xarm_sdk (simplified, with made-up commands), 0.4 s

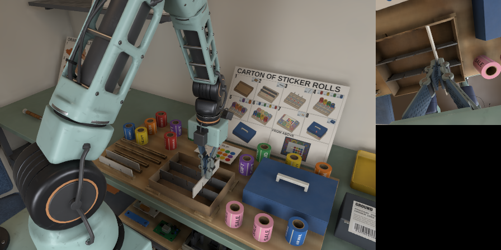R 436 -17 101, -1 0 -100, 3 -100 0, 2. Base. Camera -111 -341 664, 69 49 -53, 57 -82 -3
arm.set_servo_cartesian([435.8, -16.7, 100.8, -179.9, 0.6, 1.8])
arm.set_gripper_position(11)
base.move(0.0, 0.0, 0.0)

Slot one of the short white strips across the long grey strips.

arm.set_servo_cartesian([435.6, -16.6, 89.6, -179.9, 0.6, 1.8])
arm.set_gripper_position(0)
base.move(0.0, -0.2, 0.0)
